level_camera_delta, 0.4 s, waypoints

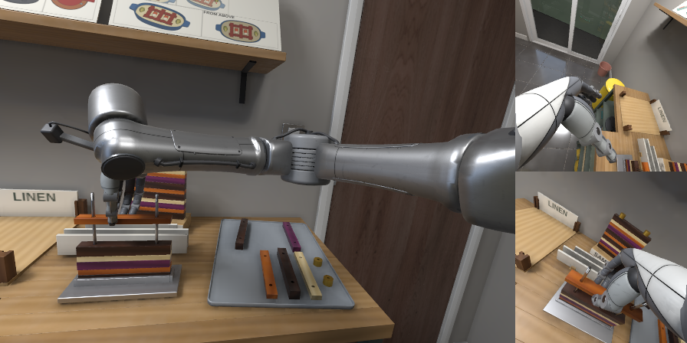R -272 219 472, -12 99 -4, -21 1 98, 19, tips 15 32 134, 25 67 136, 7 67 135, -11 67 131. L -371 16 162, -12 59 80, 86 -33 38, 104, tips 9 10 133, 25 -112 135, 7 -113 135, -11 -113 131. Base. Camera 386, 2 21 98, 100 -9 0

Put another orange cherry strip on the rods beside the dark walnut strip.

R500549500500500500486t500499500i500499500m500499500r500499500 L500500500500500500500 B500500500
